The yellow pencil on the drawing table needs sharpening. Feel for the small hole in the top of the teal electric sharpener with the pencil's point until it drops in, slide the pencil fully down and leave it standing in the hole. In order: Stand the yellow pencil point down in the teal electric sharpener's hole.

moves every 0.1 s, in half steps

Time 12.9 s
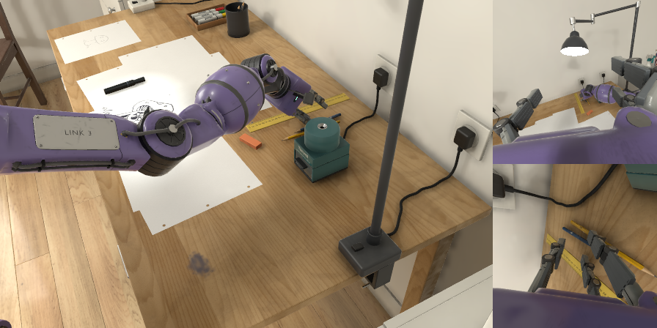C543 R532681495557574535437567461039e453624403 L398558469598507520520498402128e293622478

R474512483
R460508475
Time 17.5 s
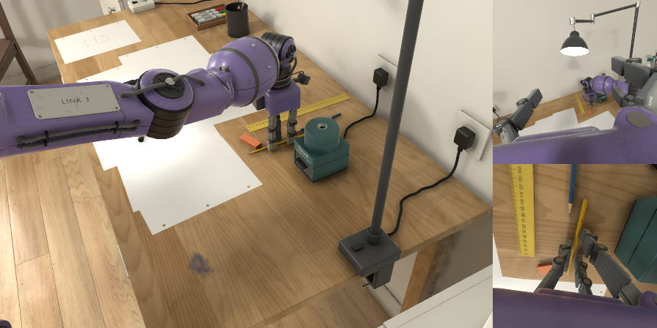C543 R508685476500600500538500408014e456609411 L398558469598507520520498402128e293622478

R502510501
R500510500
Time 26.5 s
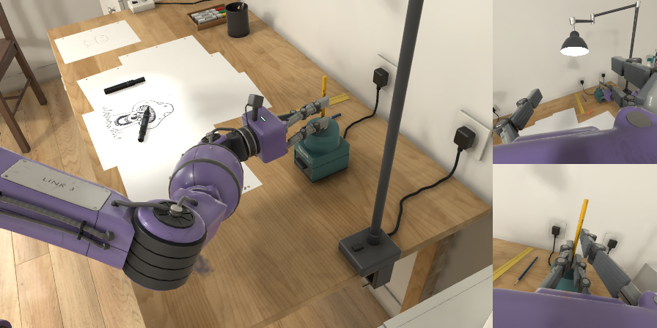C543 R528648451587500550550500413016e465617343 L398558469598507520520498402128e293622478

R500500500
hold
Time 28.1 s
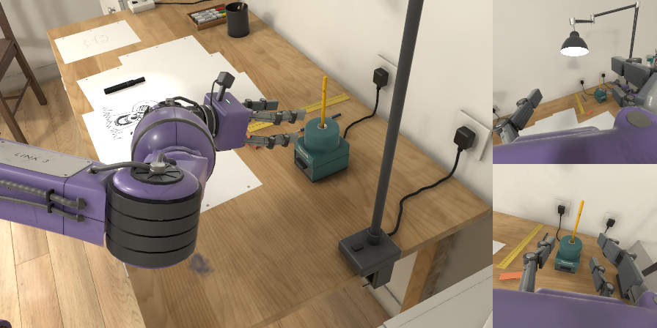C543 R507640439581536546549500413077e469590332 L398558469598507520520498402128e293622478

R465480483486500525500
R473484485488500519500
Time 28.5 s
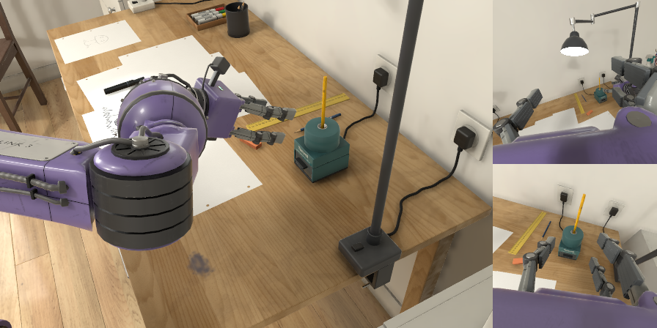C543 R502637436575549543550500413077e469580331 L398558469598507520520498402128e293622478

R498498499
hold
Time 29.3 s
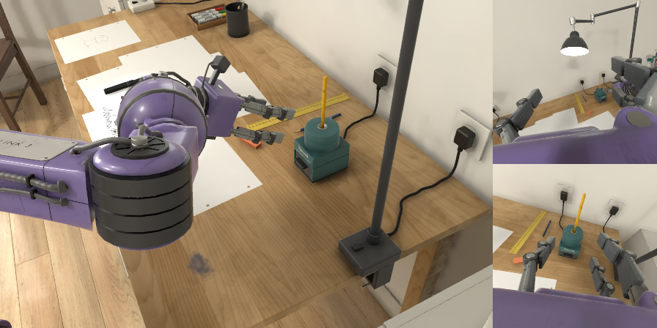C543 R502637436575550543549500413077e469580331 L398558469598507520520498402128e293622478

done
